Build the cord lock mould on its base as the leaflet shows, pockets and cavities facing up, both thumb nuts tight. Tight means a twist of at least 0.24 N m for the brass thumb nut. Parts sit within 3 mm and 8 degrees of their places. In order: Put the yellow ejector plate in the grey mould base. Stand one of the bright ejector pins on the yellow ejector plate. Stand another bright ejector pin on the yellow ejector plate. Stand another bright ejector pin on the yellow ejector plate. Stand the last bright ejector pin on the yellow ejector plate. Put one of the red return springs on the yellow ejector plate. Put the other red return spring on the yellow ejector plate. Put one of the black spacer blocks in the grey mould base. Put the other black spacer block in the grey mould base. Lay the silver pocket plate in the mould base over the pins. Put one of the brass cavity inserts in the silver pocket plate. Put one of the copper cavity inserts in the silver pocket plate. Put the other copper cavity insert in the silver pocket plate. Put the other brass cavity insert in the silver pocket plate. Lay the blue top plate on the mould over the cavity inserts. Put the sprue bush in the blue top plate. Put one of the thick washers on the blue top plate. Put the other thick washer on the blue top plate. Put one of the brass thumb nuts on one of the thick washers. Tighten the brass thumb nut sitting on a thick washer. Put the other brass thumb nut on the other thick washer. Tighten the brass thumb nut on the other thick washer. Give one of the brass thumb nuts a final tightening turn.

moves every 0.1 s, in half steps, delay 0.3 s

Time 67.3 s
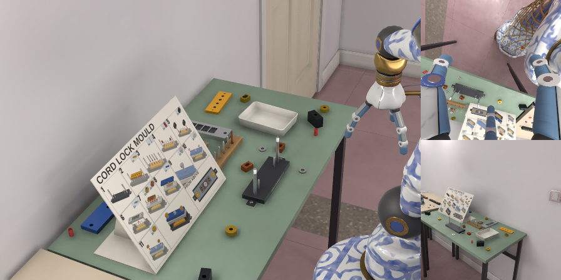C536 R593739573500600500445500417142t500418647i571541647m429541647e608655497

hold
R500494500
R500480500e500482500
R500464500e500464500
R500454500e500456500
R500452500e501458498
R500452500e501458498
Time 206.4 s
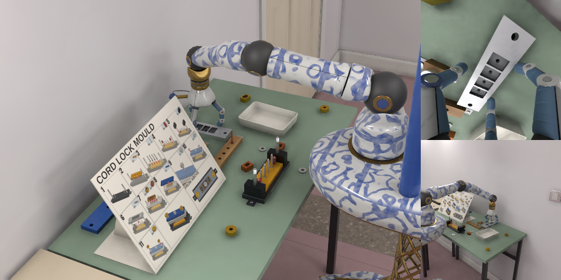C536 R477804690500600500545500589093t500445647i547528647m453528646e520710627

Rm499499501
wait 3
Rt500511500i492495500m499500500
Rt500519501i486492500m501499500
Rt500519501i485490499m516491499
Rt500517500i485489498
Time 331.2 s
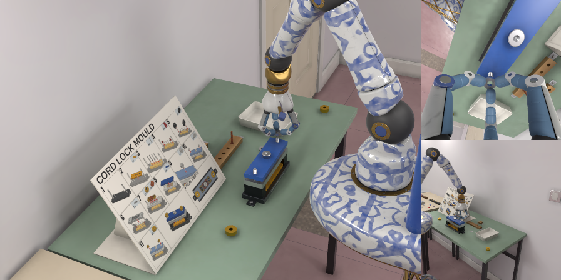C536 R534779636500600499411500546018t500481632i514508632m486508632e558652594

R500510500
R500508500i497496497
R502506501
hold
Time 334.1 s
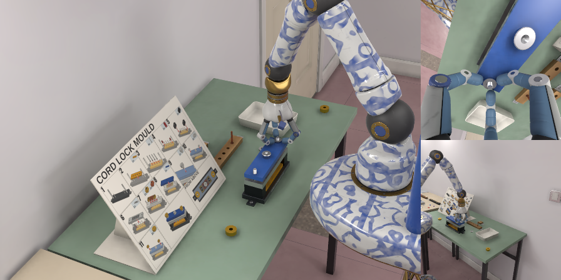C536 R534786636500600500411500545032t500474632i521511632m480511632e556655597

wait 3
R500488500
R500474503
R496454512500506500500
R489444527500512500500
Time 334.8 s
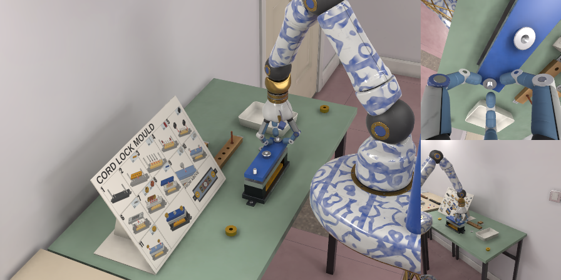C536 R534786636500600500411500545036t500474632i522513633m478513633e556655597

R475466554500520500500
R463504578500526500500
R465556577500524500500
R474592559500520500500
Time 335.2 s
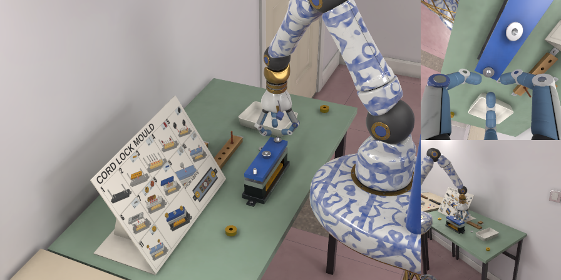C536 R533777639500600500413500549036t500474632i522513633m478513633e558652594

R483598538502514501500
R491586524502508501500
R496562512502504501500
R499536504502504501500
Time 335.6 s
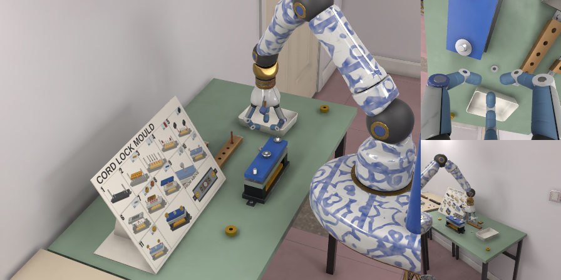C536 R526786654500600499423501563036t500474632i522513633m478513633e549663605

R500516500
hold
hold
hold
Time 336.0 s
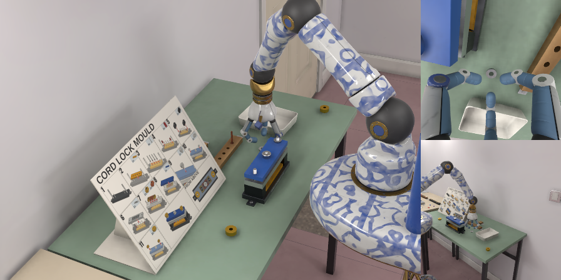C536 R525800658500600500426500567036t500474632i522513633m478513633e544673612

hold
R498506499
R498514499
R498524499
R498528499
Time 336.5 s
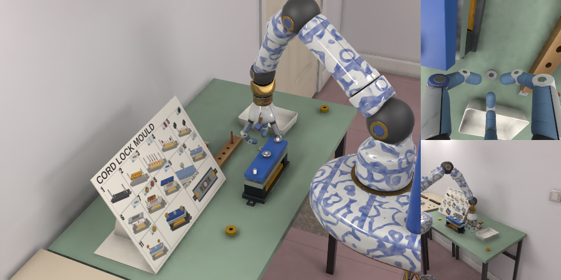C536 R525801657500600500426500567036t500474632i522513633m478513633e545673612

R498528499
R500526500
R503518500
R500510500
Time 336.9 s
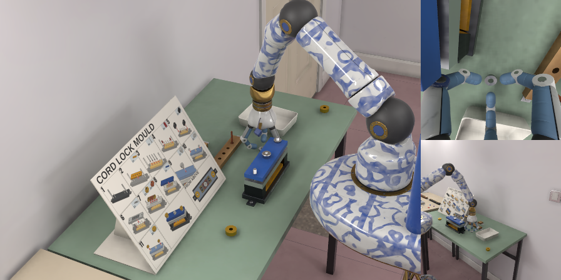C536 R524806657500600500426500567036t500474632i522513633m478513633e543676614

hold
hold
hold
Rt500500501
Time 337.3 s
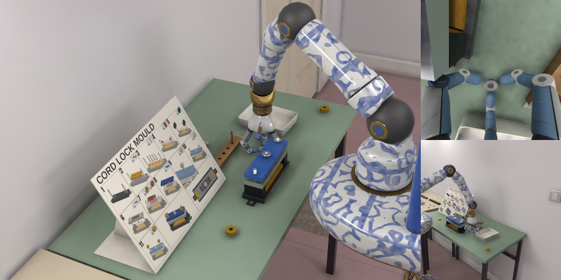C536 R524809657500600500426500567035t500474632i522513632m477513632e542679615

Ri501501501
Rm500501501
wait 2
Rt500505500i496498500m504498500
hold
Rm504498500
R501502498t500503500i496498500m504498500
Rt500503500i496498500m504498500
Ri496498500m504498500
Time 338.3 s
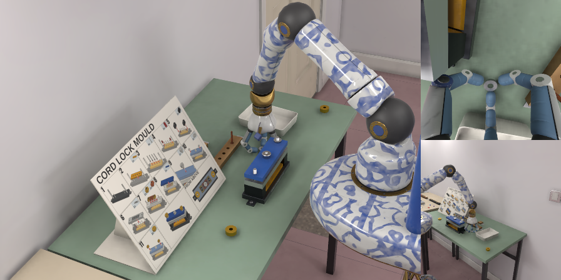C536 R524809657500600500426500567028t500478632i519511632m480511632e542679615

Rt500503500i496498500m504498500
Rt500503500i496498500m504498500
Rt500499500i499499500m501500500
R500502500t500501499i497498498m503498498
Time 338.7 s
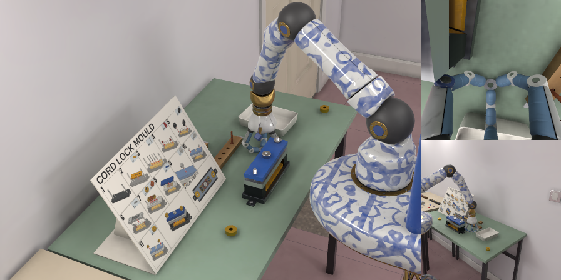C536 R524809657500600500426500567020t500481632i515509632m484509632e542679615

Rt500502498i496498497m504498497
Rt500504498i496497497m504497497
hold
Rt500503499
hold
R500496500
R500486500
R501466498
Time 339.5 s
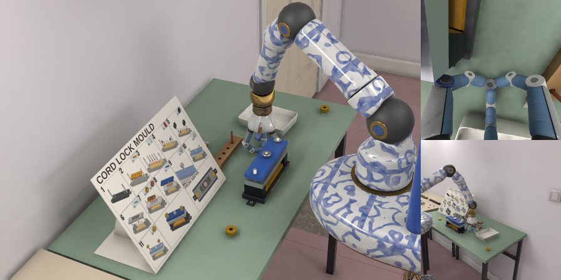C536 R524809657500600500426500567018t500482632i514508632m486508632e542679615

R500442497
R499418489
R496400476e516434441
R492392458
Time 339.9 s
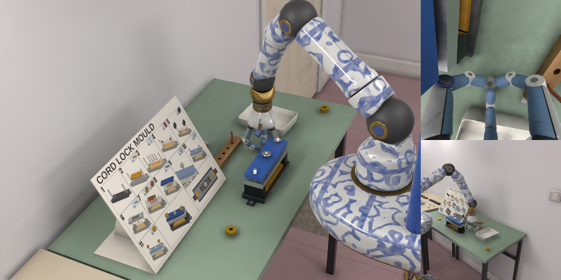C536 R524802657500600500426500567018t500482632i514508632m486508632e544674612

R490394439
R488406419
R485420404
R481442388
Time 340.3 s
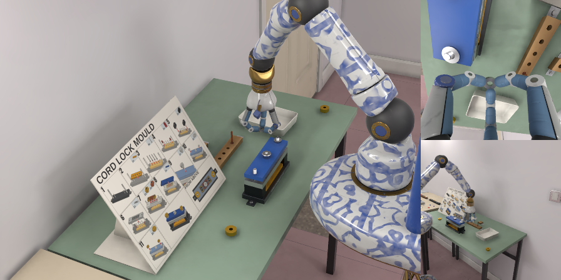C536 R523783650499600500426499567018t500482632i514508632m486508632e548663602

R480466380
R479490379
R480512380
R482528397
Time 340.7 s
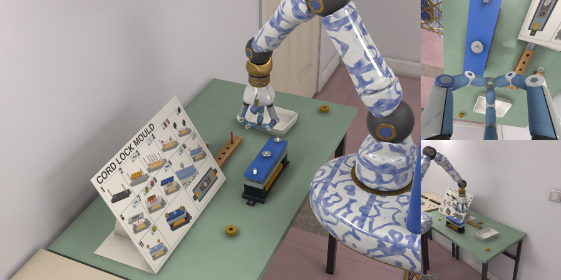C536 R520768629499600501426499567018t500482632i514508632m486508632e556650585

R486536418
R492532443
R496524463
R498514480
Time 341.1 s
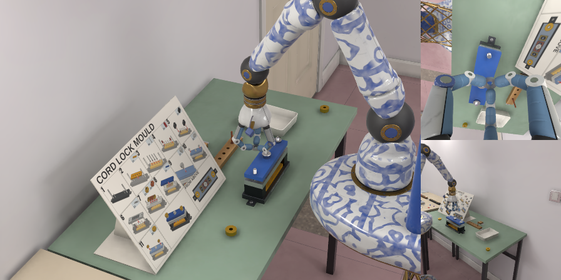C536 R516771606500600501426499567018t500482632i514508632m486508632e558646574

R498504493
hold
hold
hold
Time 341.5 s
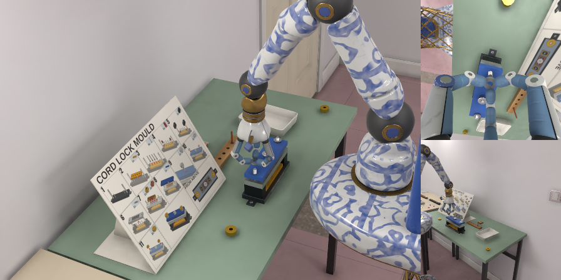C536 R515776599500600500426500567018t500482632i514508632m486508632e555648572

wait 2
R500510503
R502518504497500500500
R503522505
R502518504
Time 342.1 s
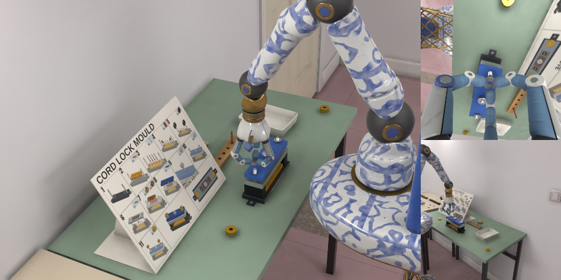C536 R515776599500600500426500567018t500482632i514508632m486508632e555648572

R500514503
R500512500
R500512500
R500510500
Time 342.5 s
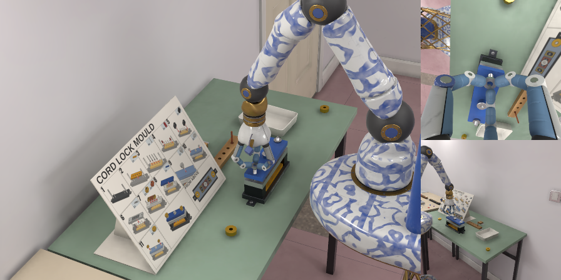C536 R515780600500600499426501567018t500482632i514508632m486508632e552649574

R500506500
R500506500
hold
hold
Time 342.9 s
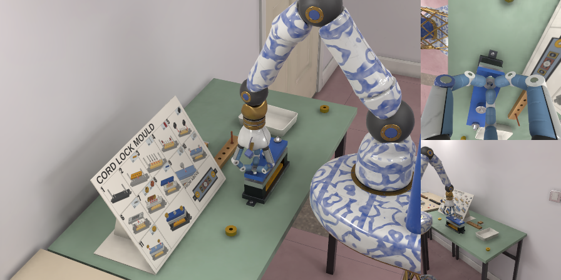C536 R515783600500600499426501567018t500482632i514508632m486508632e551651575

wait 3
R500504500
R500508500
R500510500
R502510501
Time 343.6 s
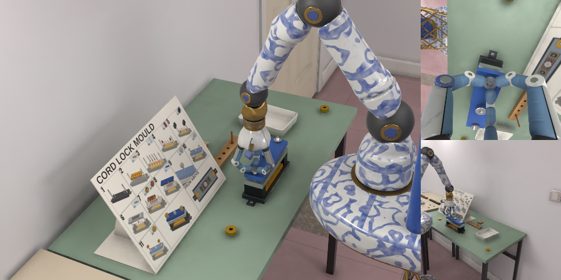C536 R515783599500600499426501567018t500482632i514508632m486508632e550651575

R500508500t500504498i497498499m503498499
R500506500
hold
hold
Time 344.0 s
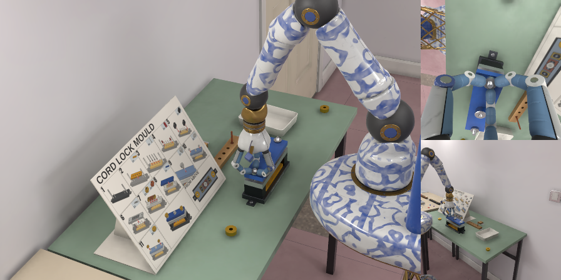C536 R515785600500600499426501567018t500482632i514508632m486508632e548652576

Rt500502499i498499499m502499499
Rt500499500i500499500m500499500
Ri501500500m499500500
Rt500498500i502501500m498501500
Rt500497500i503502500m497502500
Rt500497500i503502500m497502500
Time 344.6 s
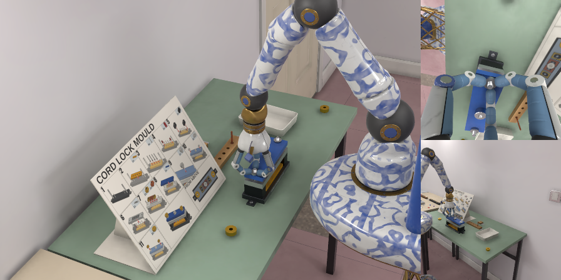C536 R515786600500600499426501567018t500482632i514508632m486508632e548653576

Rt500494500i507504500m494504500
hold
hold
Rt500499501
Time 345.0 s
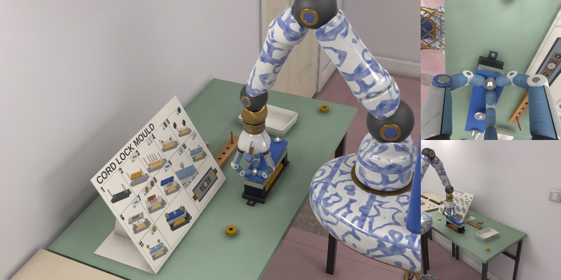C536 R515786600500600499426501567023t500479632i517509632m483509632e548653576

Rm499501501
hold
hold
hold
R500492500
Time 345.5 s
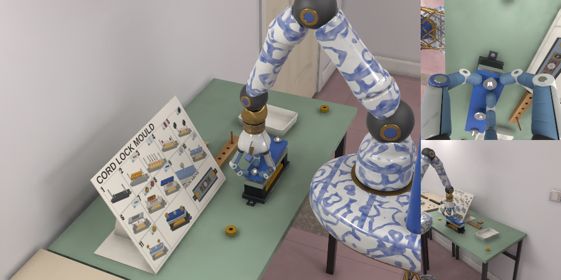C536 R515786600500600499426501567035t500474633i522513632m478513633e548653576

R500482500
R501472498
R502466501
R502470501
R500476500
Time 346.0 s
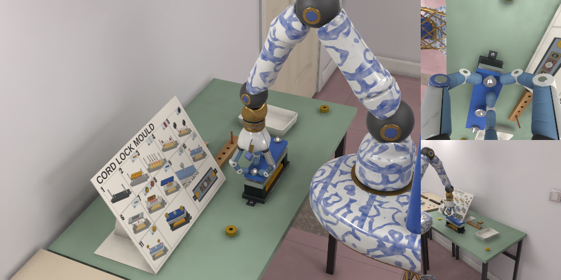C536 R515783599500600499426501567035t500474633i523513632m478513633e549652575

R500486500
R500494500
hold
hold
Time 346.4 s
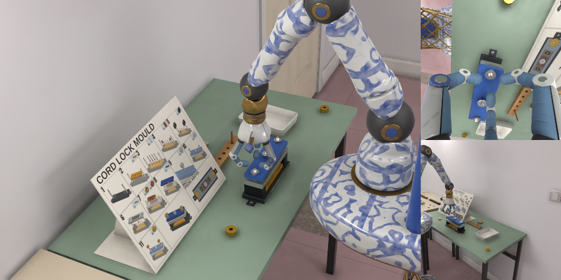C536 R515777600500600499426501567035t500474633i523513632m478513633e554648573

Rt500498502i502502503m498501502
Rt500486510i512507511m488507510
Rt500471514i530517516m470517515
Rt500458512i539523512m460523512
Rt500460505i535521504m464521504
Rt500472499i522513498m477513498
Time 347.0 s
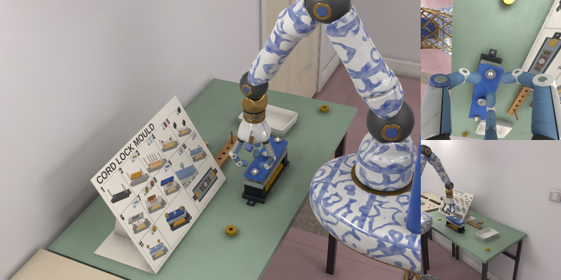C536 R515777600500600499426501567043t500471636i526515636m475515636e554648573

hold
hold
hold
R498492496500496500500t500509500i496497500m505497500
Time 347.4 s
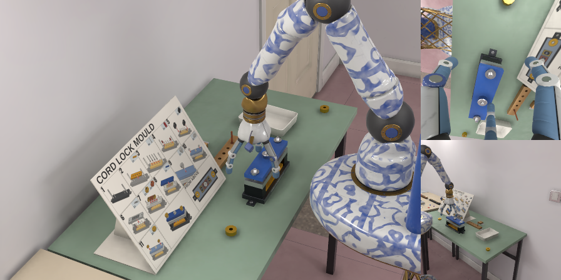C536 R515777600500600499426501567139t500423648i567539648m433539648e554648573

R495482491500490500500t500514500i491494500m510494500
R489472476500482500500i490494500m510494500
R479468455500472500500t500508500i491495500m510495500
R468478431500462500500t500505500i491495500m510495500
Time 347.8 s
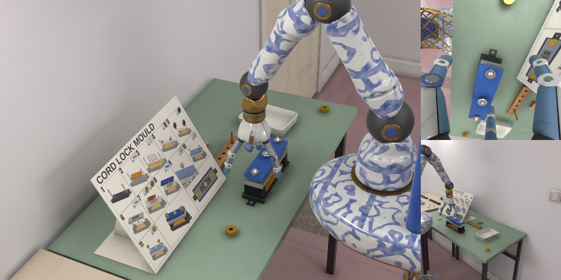C536 R515777599500600499425501566142t500421647i569540647m430540647e555648573

R459496416500454500500t500504500i491495500m510494500
R457524412500450500500t500505500i491495500m510494500
R457546412500450500500t500506500i491495500m510494500
R462566419500452500500t500507500i491495500m510494500
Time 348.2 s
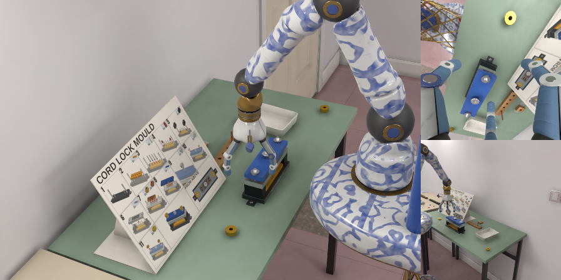C536 R510771588500600499411500546112t500435647i556532647m445532647e557646568

R466576430500458500500t500508500i490495500m510494500
R474574446499466502500t500508500i490495500m510494500
R481562459499476502500t500508500i490494500m510494500
R489544476499486502500t500508500i490494500m511494500
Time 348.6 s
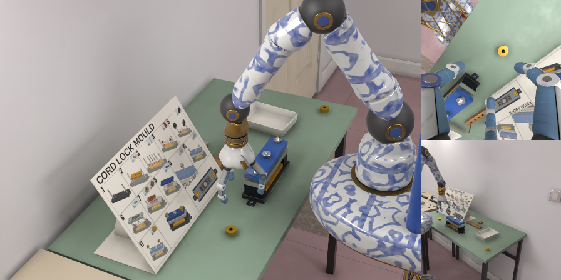C536 R502780572501600500401501516093t500441647i546527647m455526647e548651564

R494528485500492503500t500509500i489493500m509495500
R498512493500496503500t500512500i495497500m505497500
Rt500512500i495497500m503498500
Rt500506499i498499499
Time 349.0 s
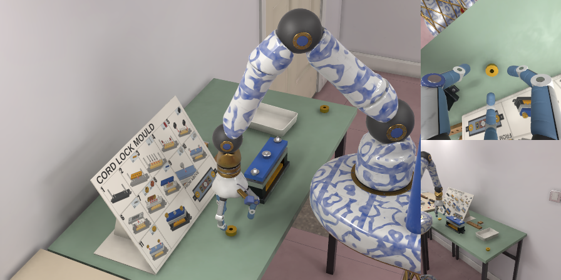C536 R497794563501600500400501496065t500453647i533519647m469518647e536661560

Rt500503499i492496498m506496498
Rt500503500i499499500m501500500
Rt500501500i499499500m502499500
Rt500505499i496497499m504498499
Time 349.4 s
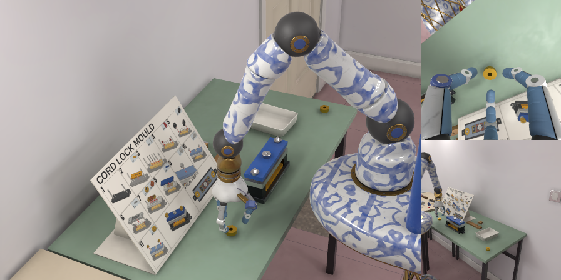C536 R497795562500600500400500495050t500464647i528516647m473516647e536661560

Rt500503500i501501500m498501500
R499502502
R500508503
R499514504
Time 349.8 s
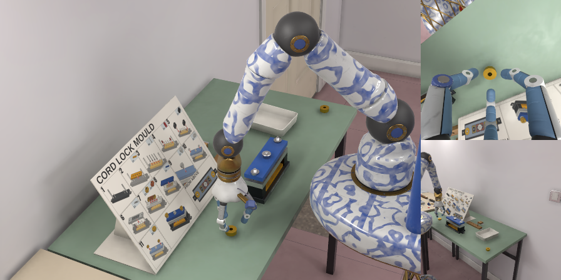C536 R497795562500600500400500495044t500467646i525514646m476514646e536661560

R499524504
R499532504
R500532503
R500528500
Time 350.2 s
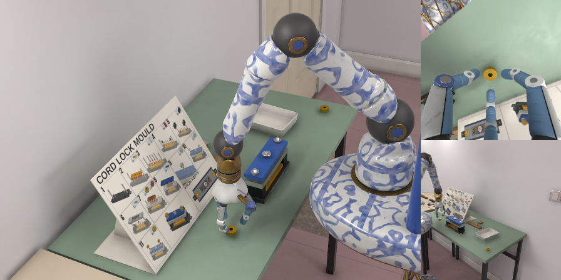C536 R497797563500600500400500495045t500469646i526515646m474515646e535662561

R502520501
R500510500
hold
hold
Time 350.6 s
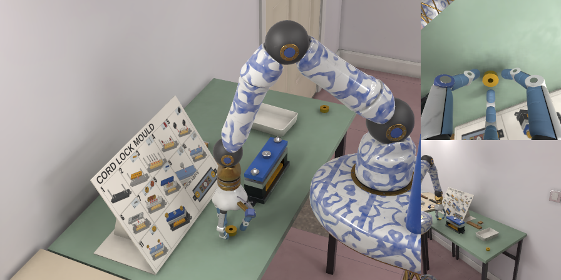C536 R497803563500600500400500495045t500469646i526515646m473515646e531666561

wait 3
Rt500505500i496498500m504498500
hold
Rt500505500i496498500m504498500
Rt500505500i496498500m504498500
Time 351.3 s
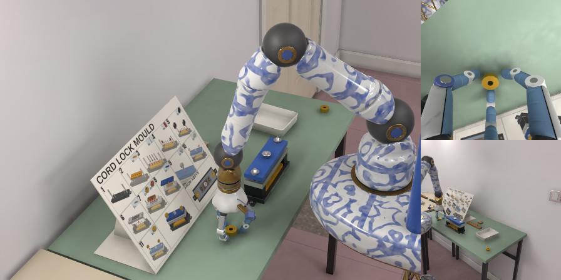C536 R497804563500600500400500495045t500469646i526515646m473515646e530667561

Rt500505500i496498500m504498500
Rt500505500i496497500m504498500
Rt500505500i496497500m504498500
Rt500499500i496497500m499500500
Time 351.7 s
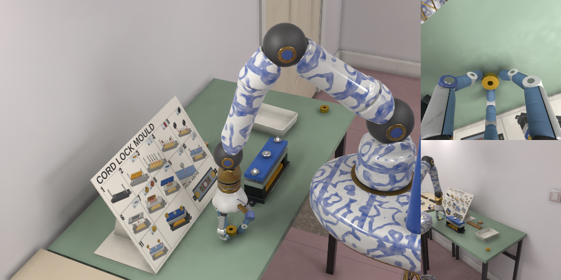C536 R497804563500600500400500495035t500475646i522513646m478513646e530667561

Rt500502499i498498499m503498499
Rt500508497i491495496m510493496
Rt500512496i489494494m514492494
Ri489494494
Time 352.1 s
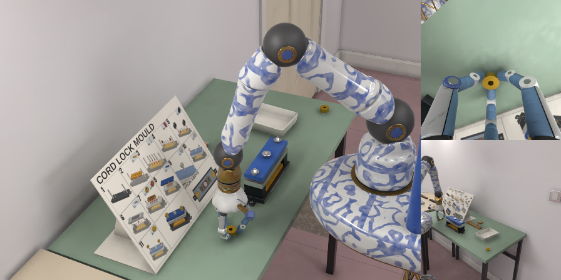C536 R497804563500600500400500495028t500478647i518510647m480512647e530667561

Ri489493494m511492494
hold
Ri490493495
hold
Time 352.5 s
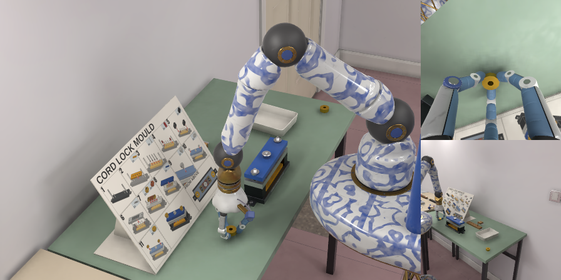C536 R497804563500600500400500495025t500480647i517511646m482512646e530667561

hold
R502490501500498500500
R502478504500496500500
R507462511500490500500
R511446522500484500500
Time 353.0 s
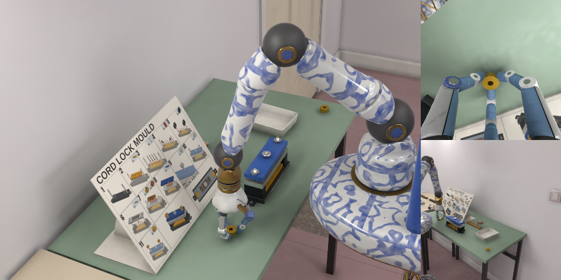C536 R497804563500600500400500495025t500480647i517510646m481511646e530667561

R520430539500478500500t500512495i488492494m513491494e553452524
R528424555500472500500t500513494i487491493m514490493
R533424567501466498500t500514493i485490492m516489491
R539428577501462498500
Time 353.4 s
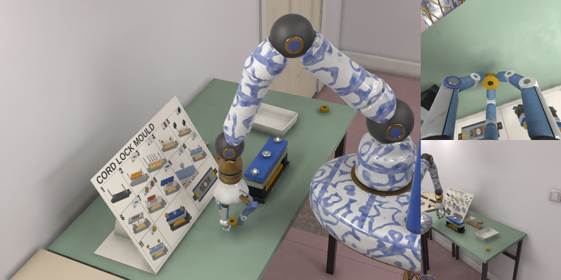C536 R498797565500600500401500488025t500480647i517510646m481511646e535662563

R544438583501460498500
R544446586501460498500
R544454589501460498500
R548462591501458498500
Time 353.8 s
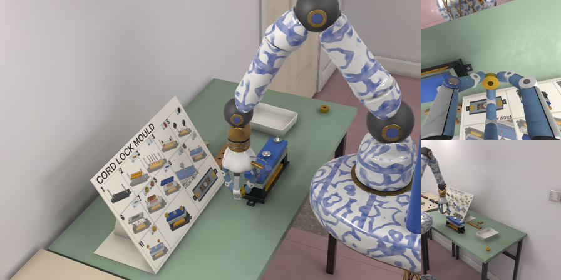C536 R506779581499600500408499461025t500480646i517510646m482511646e554649574

R549470593501454498500
R548476594501454498500
R548484594501452498500
R546494593501452498500
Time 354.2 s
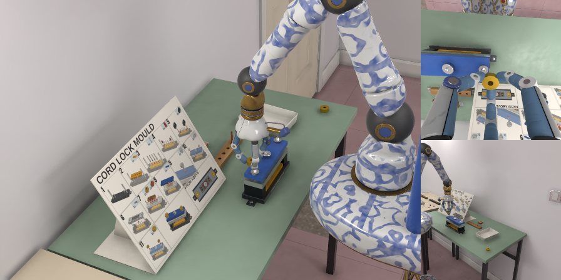C536 R515771598500600500422500438025t500480646i517510646m482511646e563645579

R547504589501452498500
R544510586501454498500
R537514570501462498500
R529516556502470501500
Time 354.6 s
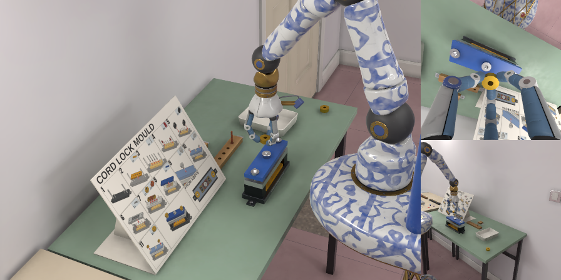C536 R525767617500600500448500415025t500480646i517510646m482511646e570644586

R520514539502480501500
R513508523503490500500
R505504509501496498500
hold
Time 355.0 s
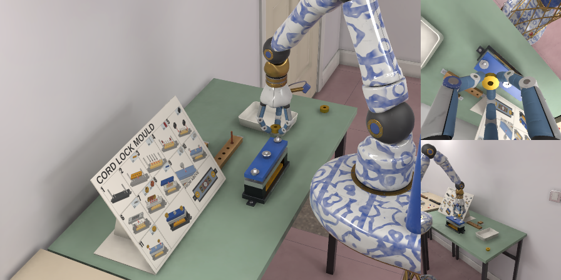C536 R533770633500600499474499403025t500480646i517510646m482511646e571647595

hold
hold
hold
hold
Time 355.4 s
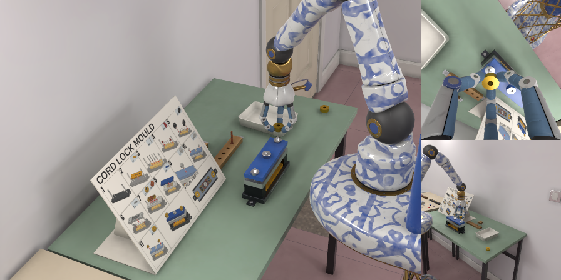C536 R535772636500600500479500402025t500480646i517510646m482511646e571648597

R498508499502500501500
R497518500
R497520500503500500500
R500520500t500514493i486489492m515488491
R500516500
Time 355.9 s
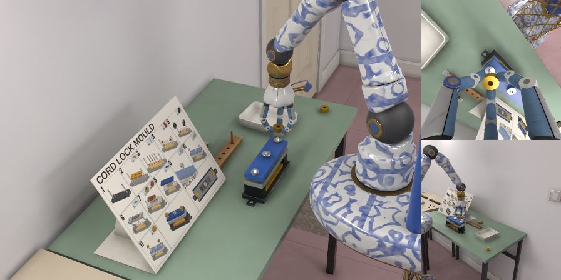C536 R535773636500600501479501402025t500480646i517510646m482511646e571648597

R500512500
R500510500
R500508500
R500508500
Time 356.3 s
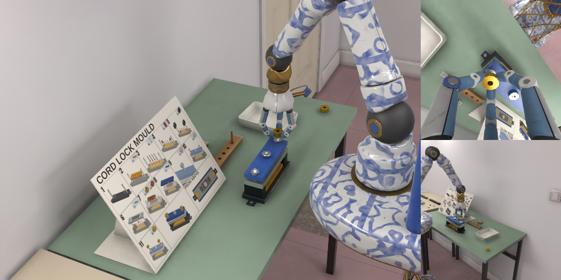C536 R535777636500600501479502402025t500480646i517510646m482511646e569650599

R500506500
hold
hold
R502502501
